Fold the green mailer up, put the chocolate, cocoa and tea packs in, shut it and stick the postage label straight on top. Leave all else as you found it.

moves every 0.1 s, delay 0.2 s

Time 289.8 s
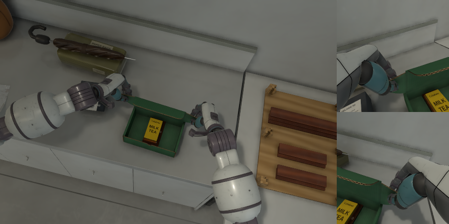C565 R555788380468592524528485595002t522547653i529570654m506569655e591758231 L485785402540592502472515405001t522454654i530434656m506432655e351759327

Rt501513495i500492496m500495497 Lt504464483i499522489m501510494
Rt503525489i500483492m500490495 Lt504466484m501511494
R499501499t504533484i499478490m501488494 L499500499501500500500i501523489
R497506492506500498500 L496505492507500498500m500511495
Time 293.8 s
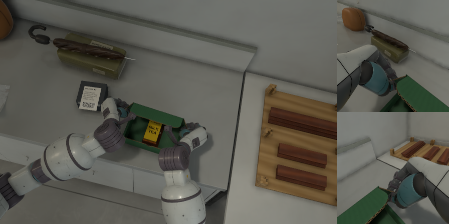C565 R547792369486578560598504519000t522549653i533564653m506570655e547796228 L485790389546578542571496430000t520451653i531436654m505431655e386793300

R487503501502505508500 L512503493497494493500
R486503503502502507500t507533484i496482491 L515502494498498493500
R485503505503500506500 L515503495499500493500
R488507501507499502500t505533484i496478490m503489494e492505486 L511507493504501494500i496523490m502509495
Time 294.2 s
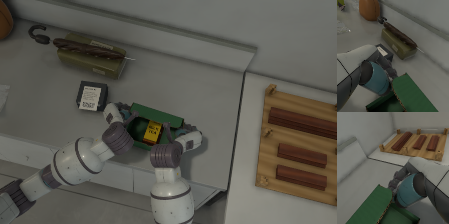C565 R543793369485575565599515505000t523549653i533567654m504566654e538800230 L488791386548575546580485442000t522451653i532433655m505433654e393796296

R490511495511498499500e494507470 L506511489510501495500
R490514492514498497500e493508462 L504513486513502495500t502466483i495526488
R490513493515497496500t503533484i499477490m501490495 L504512486514503494500
R490514494515497496500 L503513489514503494500e475506482
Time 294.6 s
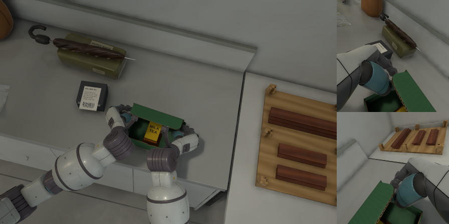C565 R540795368486567573599515504000t525549653i529570654m506566653e535803220 L490793384552567554580485442000t525451653i535432655m506434653e389799289

R491514494514496497500 L503514490513503495500e477504484
R493510496509496499500t501532485i504478491m500490495 L503510493509503496500e484503490
Le492501495
R495502502t499532485i503477490 L505502498
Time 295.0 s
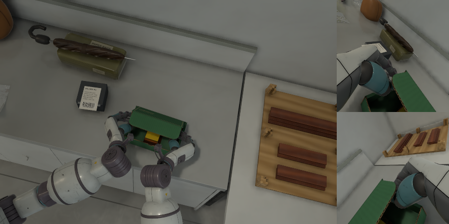C565 R539800364491552585600507507000t526549653i525570654m507566653e531805207 L489797380555552565579492440000t524451653i533432655m506434653e382802283

hold
hold
Rt492531485i494475489
hold
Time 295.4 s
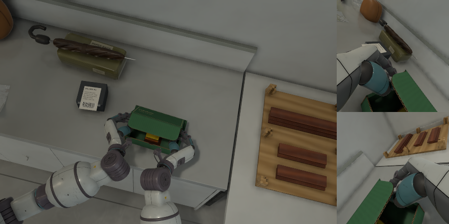C565 R539800364491552585599508506000t532550653i536570655m506565653e531805207 L489798380555550566579492440000t523451653i533431655m506434653e381802282

R493503501504496499500 L505503496502503499500
R494509497510496497500 L503509494508503498500t503466484i496524489
R494511495510496497500 L501511492509503498500
R497505496503497498500 L499505495503503501500
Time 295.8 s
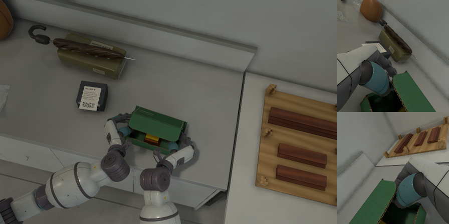C565 R539801364491549587600506506000t526550652i524570654m506566653e529805204 L489798380556548568579493439000t523451653i533432655m506434653e380802280

R499499500498497499500t498517493i503485495m501494497 L500499500499502503500t502480493i499514495m500505498
Rt500502500i500499500m500499500 L502500502498502503500t501498500i501501500m500501500
Rt501500500i500501500m500501500 Lt501500500i501499500m500499500
Rt501500500i499501500 Lt501500500i500499500m500499500
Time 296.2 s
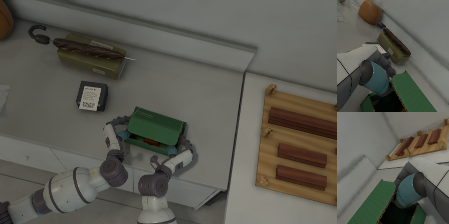C565 R539802362493547588600502507000t525550653i525570654m506566653e528805202 L488800379555546570579497439000t522452653i531432655m506434653e379802279

Rt500500499i500501499m500502499 Lt500500499m500498499
Rt500499500m500501500 L501500500t500501499i500500499
Rt500495500i499503500m500505500 Lt500504499i500496499m500495500
Rt498491500i502508500m500509501 Lt499509500i499492499m500491501
